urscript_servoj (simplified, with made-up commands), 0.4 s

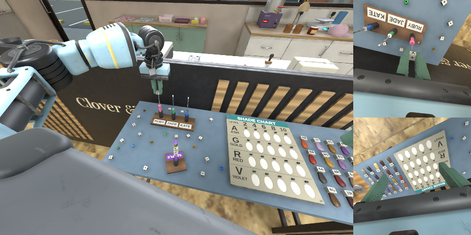R joints 130 57 -83 114 -69 108 -120, 399 -280 1180, 0 0 -100, 0 100 0, 110. L joints 113 43 -92 81 -87 92 -129, 565 295 1035, 0 0 -100, -23 97 0, 14. Torso joints 469. Base. Head 22 47. Camera 146 30 1387, 63 26 -73, 38 -92 0
right: servoj([2.2640, 1.0028, -1.4547, 1.9830, -1.2072, 1.8764, -2.0922])
right: rq_move(0)
left: servoj([1.9787, 0.7541, -1.6037, 1.4057, -1.5113, 1.6044, -2.2585])
left: rq_move(223)
set_torso([0.469])
set_base([0.000, 0.000, 0.0000])
set_head([0.3917, 0.8247])

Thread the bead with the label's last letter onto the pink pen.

right: servoj([2.2638, 1.0020, -1.4550, 1.9822, -1.2075, 1.8764, -2.0922])
left: servoj([1.9599, 0.7553, -1.6077, 1.4079, -1.5221, 1.5857, -2.2583])
left: rq_move(232)
set_base([0.000, 0.000, -0.0001])
